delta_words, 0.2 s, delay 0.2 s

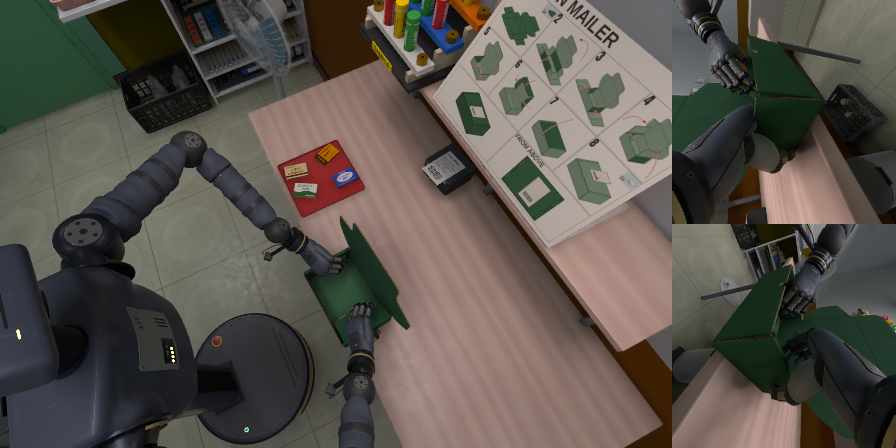R 19 1021 147, 48 77 42, -48 -17 86, 52, tips 15 15 124, 21 86 125, 4 78 125, -13 78 122, -28 78 109. L -77 1056 328, 59 77 25, -45 5 89, 4, tips 16 -34 124, 21 -52 125, 5 -53 125, -12 -54 121, -27 -54 109. Base. Camera 1926, -7 91 40, 100 7 0

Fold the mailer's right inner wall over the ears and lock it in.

R right 4 down 14 away 1 tipnear 4 tipright 2 close 7t500506500i500501500m500498500r500492500l500490500 L right 2 down 19 away 5 tipaway 2 tipright 1 close 4t503469486i499513494m500509496r500501499l500501500 B500500500
